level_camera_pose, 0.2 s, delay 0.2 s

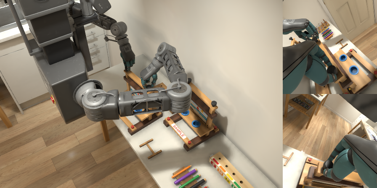R 5 1053 1024, 0 100 0, -92 0 -38, 10, tips 14 28 124, 16 63 125, 7 44 69, -10 40 61. L -116 1052 1184, 0 100 1, -48 -1 88, 9, tips 16 -30 124, 17 -66 125, 6 -43 68, -10 -41 60. Base. Camera 1366, -2 73 68, 100 3 0
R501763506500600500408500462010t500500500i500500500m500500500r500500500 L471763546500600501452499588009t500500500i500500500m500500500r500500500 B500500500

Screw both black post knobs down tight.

R502763506500600500406500534000t504519494i503480493m500500495r500501496 L471763546500600500523500597000t506463482i505536481m500500496r500499497
